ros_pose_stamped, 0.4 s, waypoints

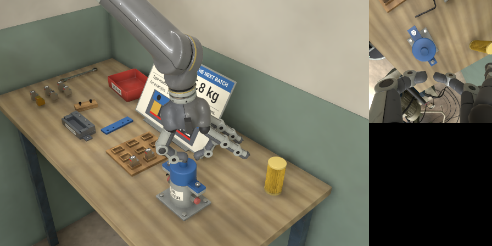R 537 -430 183, 9 -7 -99, 81 -57 11, 12, tips 0 -19 158, 30 124 157, 0 17 160, -30 125 157. Base. Camera -11 -1001 818, 56 61 -56, 74 -68 0
pose: {position: {x: 0.5368, y: -0.4304, z: 0.1826}, orientation: {x: 0.887, y: 0.459, z: 0.023, w: 0.051}}
gripper: {position: 0.0124}
thumb: {thumb_x: 0.0000, thumb_y: -0.0192, thumb_z: 0.1577}
index: {index_x: 0.0303, index_y: 0.1242, index_z: 0.1570}
middle: {middle_x: 0.0000, middle_y: 0.0166, middle_z: 0.1601}
ring: {ring_x: -0.0303, ring_y: 0.1246, ring_z: 0.1571}
base: {forward: 0.0000, left: 0.0000, turn_left: 0.000}

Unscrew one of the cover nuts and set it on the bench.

pose: {position: {x: 0.5517, y: -0.4433, z: 0.1206}, orientation: {x: 0.888, y: 0.459, z: -0.001, w: -0.001}}
gripper: {position: 0.0127}
thumb: {thumb_x: 0.0000, thumb_y: -0.0193, thumb_z: 0.1579}
index: {index_x: 0.0303, index_y: 0.1245, index_z: 0.1567}
middle: {middle_x: 0.0000, middle_y: 0.0169, middle_z: 0.1603}
ring: {ring_x: -0.0303, ring_y: 0.1246, ring_z: 0.1573}
